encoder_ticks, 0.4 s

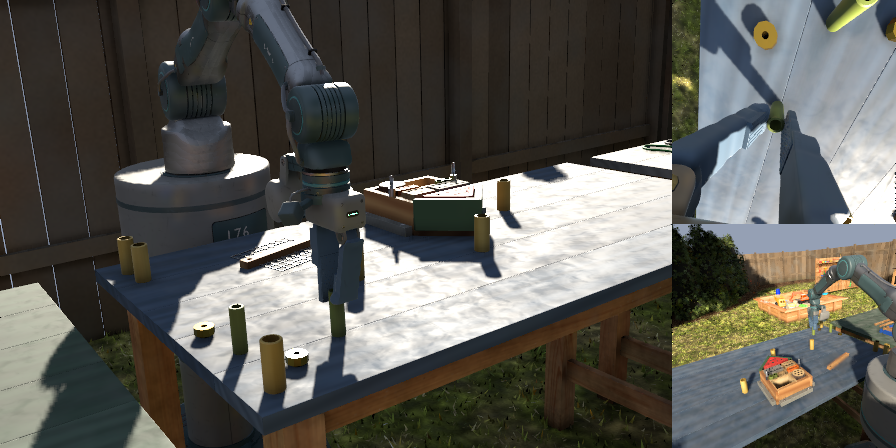R joints 21 57 66 0 57 -98, 683 -252 820, 0 0 -100, -98 22 0, 20. Torso joints 126. Base. Camera 1367 -916 1191, -68 68 -28, 71 70 -5
2287,2692,2803,2044,2694,929,20,126,0,0,2048

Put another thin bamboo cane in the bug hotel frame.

2279,2637,2828,2044,2723,937,0,126,0,0,2048
